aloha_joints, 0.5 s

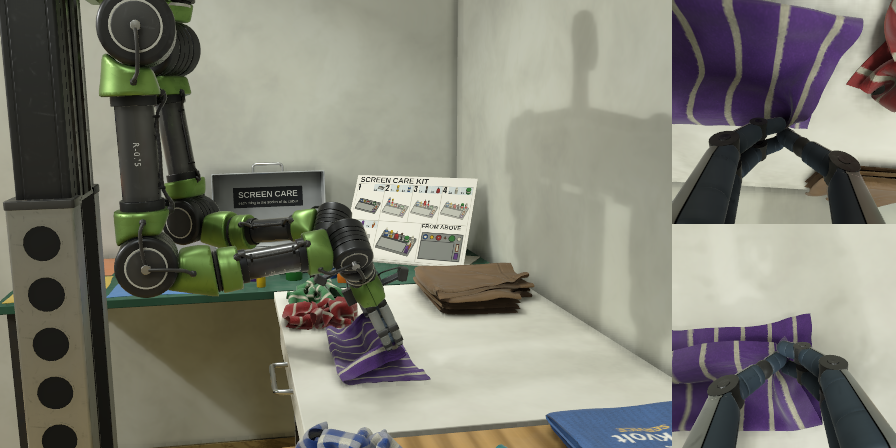R joints -4 -7 105 40 -75 82, 507 -127 866, 41 0 -91, 0 -100 0, 0, tips 0 -6 143, 12 1 146, -12 2 146. L joints -31 1 96 -46 -99 -57, 506 91 867, 41 1 -91, 0 100 1, 0, tips 0 2 140, 12 -7 144, -12 -6 144. Torso joints 699. Base. Camera 230 -1441 1326, 13 98 -17, 99 -13 -2
[-0.543, 0.021, 1.672, -0.808, -1.724, -0.990, 0.00, 0.000, 0.002, 0.140, 0.012, -0.007, 0.144, -0.012, -0.006, 0.144, -0.069, -0.124, 1.825, 0.701, -1.307, 1.435, 0.00, 0.000, -0.006, 0.143, 0.012, 0.001, 0.146, -0.012, 0.002, 0.146, 0.699, 0.000, 0.000, 0.000]

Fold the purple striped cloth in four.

[-0.451, 0.222, 1.373, -0.712, -1.742, -1.123, 0.00, 0.000, -0.016, 0.128, 0.012, 0.012, 0.134, -0.012, 0.012, 0.135, -0.053, 0.098, 1.532, 0.698, -1.440, 1.529, 0.00, 0.000, 0.022, 0.125, 0.012, -0.022, 0.132, -0.012, -0.021, 0.131, 0.699, 0.000, 0.000, 0.000]
